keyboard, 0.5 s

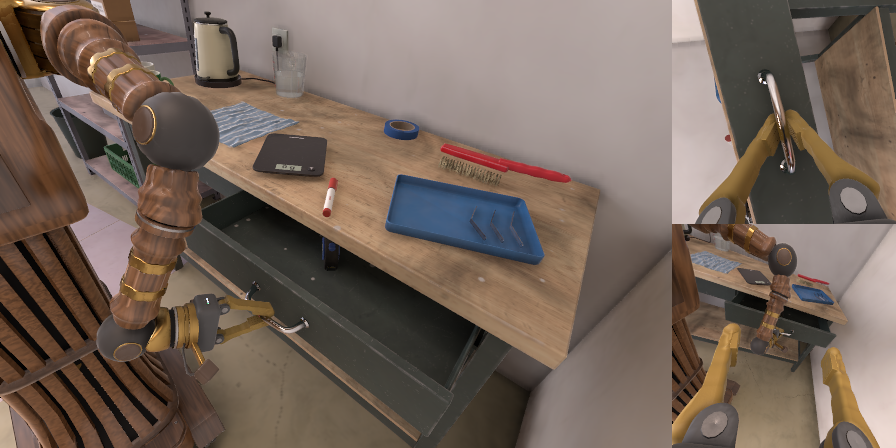R -364 184 83, 60 29 75, 79 -6 -61, 100. L -89 497 357, 85 30 44, -20 94 -26, 3. Camera 546, 5 61 79, 100 -8 0

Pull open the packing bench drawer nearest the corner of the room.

L> a6 s8 x3
